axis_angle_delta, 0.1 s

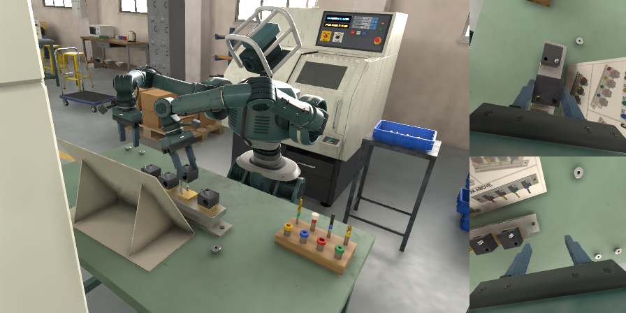R 439 -313 182, 0 -1 -100, 0 -100 1, 66. L 442 -20 162, 0 44 -90, 100 0 0, 50. Base. Camera 1121 612 631, -76 -51 -41, -57 82 6

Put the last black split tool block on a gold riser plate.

right position: 0.0 0.0 0.0
left position: 0.0 -0.2 -0.3; rotation: 0.69 0.71 -0.16 3.0; gripper: 3.8
